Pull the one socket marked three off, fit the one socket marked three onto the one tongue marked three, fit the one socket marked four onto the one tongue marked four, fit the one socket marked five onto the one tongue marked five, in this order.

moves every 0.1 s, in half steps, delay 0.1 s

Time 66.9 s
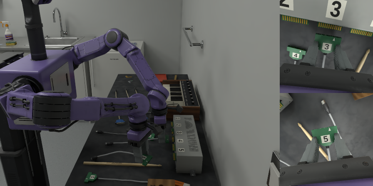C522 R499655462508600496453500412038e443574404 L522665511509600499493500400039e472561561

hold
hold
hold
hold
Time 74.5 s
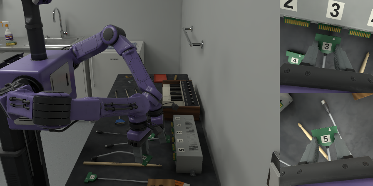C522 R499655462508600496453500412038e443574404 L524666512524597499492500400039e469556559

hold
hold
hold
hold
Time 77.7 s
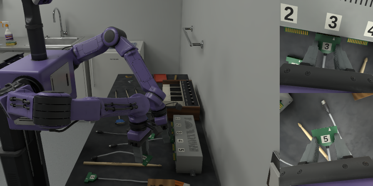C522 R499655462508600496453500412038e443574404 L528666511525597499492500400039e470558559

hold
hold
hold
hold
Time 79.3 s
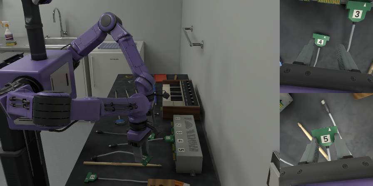C522 R499655462508600496453500412038e443574404 L509658531512599498482500402055e464544576

L483554517
hold
hold
hold
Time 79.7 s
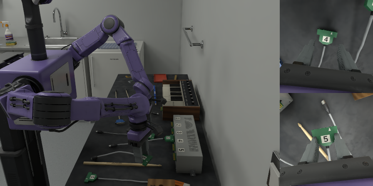C522 R499655462508600496453500412038e443574404 L506665534509600498480500402055e466547579

hold
hold
hold
L500520500e504508486
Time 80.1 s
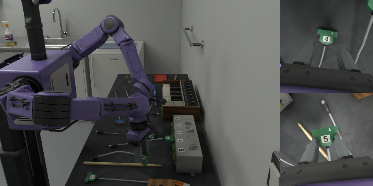C522 R499655462508600496453500412038e443574404 L506665534509600498480500402055e467548579

L502538500
L502552500
L504552500
L502542500
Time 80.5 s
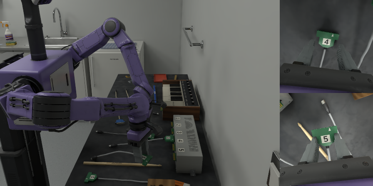C522 R499655462508600496453500412038e443574404 L507671534508600498480500402055e468550576

L502530500
L500518500
hold
hold
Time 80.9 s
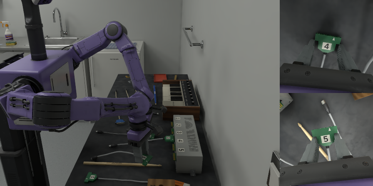C522 R499655462508600496453500412038e443574404 L507676534508600498480500402055e470554574

L500500500500500500460
L500500500500500500460
L500500500500500500460
L500500500500500500490
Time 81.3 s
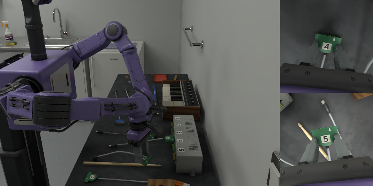C522 R499655462508600496453500412038e443574404 L507676534509600498480500402039e470554574

L500500500500500500490
L500500500500500500490
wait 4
L500480500
L500460498
L502438486500498500500
L505428474
L509428454500494500500
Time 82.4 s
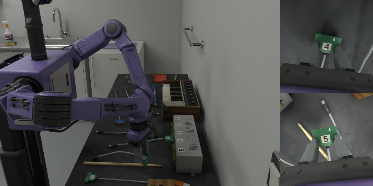C522 R499655462508600496453500412038e443574404 L507672534509600498481500402039e469551576

L514434436500492500500e485480472
L519454415500488500500
L521474403500484500500
L521490395500480500500
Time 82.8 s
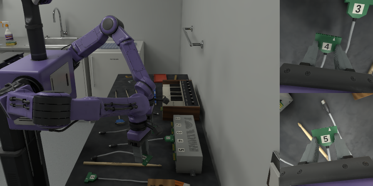C522 R499655462508600496453500412038e443574404 L509661525509600499485500401039e466548573

L523496393500480500500
L523500391500480500500
L523502395498484500500
L525516411498492500500
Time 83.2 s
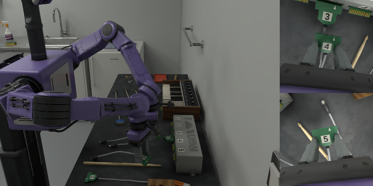C522 R499655462508600496453500412038e443574404 L513660508508600500496501400039e468554560

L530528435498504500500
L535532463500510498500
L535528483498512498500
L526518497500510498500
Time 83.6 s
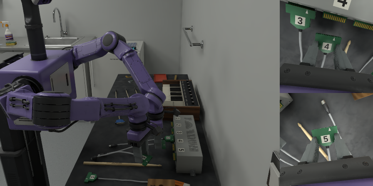C522 R499655462508600496453500412038e443574404 L518663495508600500497500400039e469563551

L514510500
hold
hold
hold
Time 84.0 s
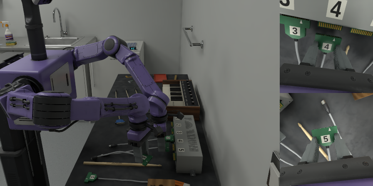C522 R499655462508600496453500412038e443574404 L521665495509600500493500400039e471567551

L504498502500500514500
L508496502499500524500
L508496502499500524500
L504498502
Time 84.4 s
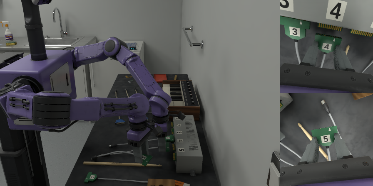C522 R499655462508600496453500412038e443574404 L521665495503600500493500400039e471570551

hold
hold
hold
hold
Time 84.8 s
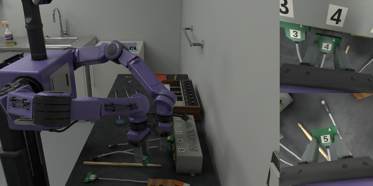C522 R499655462508600496453500412038e443574404 L522665495497600500492499400039e472573551

hold
hold
hold
hold
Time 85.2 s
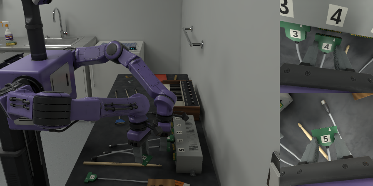C522 R499655462508600496453500412038e443574404 L522665495497600500492499400039e472573551

hold
hold
hold
hold
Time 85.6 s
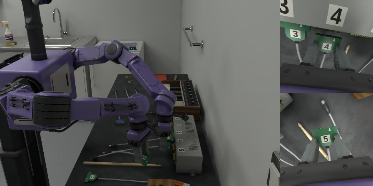C522 R499655462508600496453500412038e443574404 L522665495497600500492499400039e472573551

hold
hold
hold
hold
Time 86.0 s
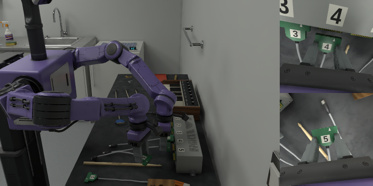C522 R499655462508600496453500412038e443574404 L522665495497600500492499400039e472573551

hold
hold
hold
hold
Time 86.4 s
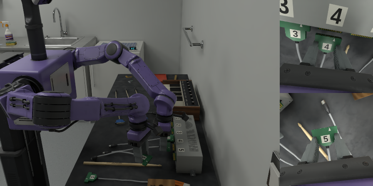C522 R499655462508600496453500412038e443574404 L522665495497600500492499400039e472573551

hold
hold
L506500500502500504500
L510498498502500508500
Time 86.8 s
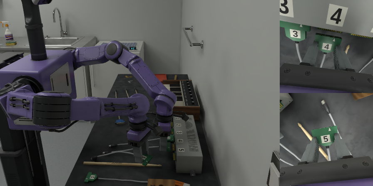C522 R499655462508600496453500412038e443574404 L522665495497600500492499400039e472573551

L512500498
L514498498
L512500500
L514498500
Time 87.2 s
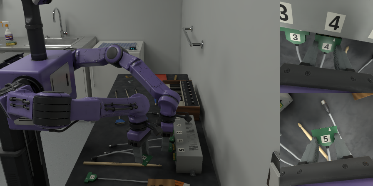C522 R499655462508600496453500412038e443574404 L524665495493600500492500400039e472577549

L514498498
L518498499
L520498499
L524498499
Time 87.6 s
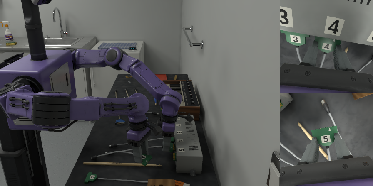C522 R499655462508600496453500412038e443574404 L525665495492600501493500400039e472579548

hold
hold
L510500500
L500500500
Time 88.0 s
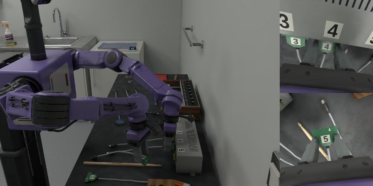C522 R499655462508600496453500412038e443574404 L526665495492600501493500400039e472582547

L496498500
L496498500500500498500
hold
hold
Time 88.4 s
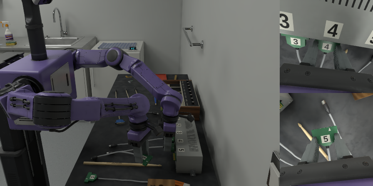C522 R500655462508600496453500412038e443574404 L526665495494600500493500400039e472580548

hold
hold
hold
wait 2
L498498500500500500516
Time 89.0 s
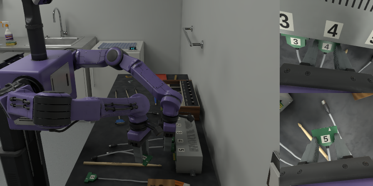C522 R499655462508600496453500412038e443574404 L526665495494600500493500400039e472579548

L500494500
L500476500
L500454502
L498436514
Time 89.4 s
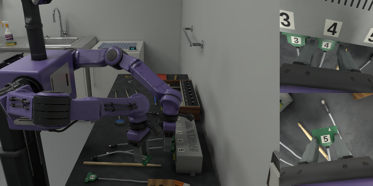C522 R499655462508600496453500412038e443574404 L526663494494600500493500400055e472579548

R504502504 L491428530500500498500
R521512521498492494500 L480432559500500494500
R541524541496482488500 L471440585500500492500
R556532556495476482500 L463448605498500490500e477384599
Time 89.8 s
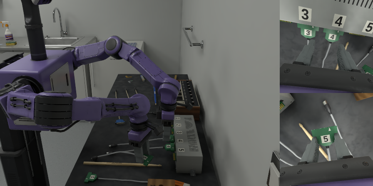C522 R501656463509600496455500411038e444574405 L525652500496600501493500400055e472568553

R564536564493472480500 L460452615498500490500
R566538564493472480500 L458454617498500490500
R564536562495470480500 L456456617500500490500
R557528546496468484500 L456456617500500488500
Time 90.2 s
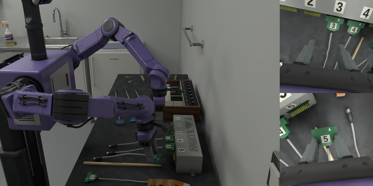C522 R511662473520598494469500405038e452576414 L519644518503600499493500400055e468550570

R549518528498466490500 L459458611500500490500
R536508511498468494500 L470470579500500492500
R526504501500474496500 L483484543
R514502498500482498500
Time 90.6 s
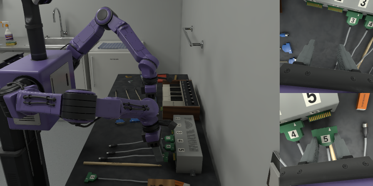C522 R519665478526597496487500401038e457579419 L512638534509600499493499400055e459539586

hold
hold
R500498500
hold
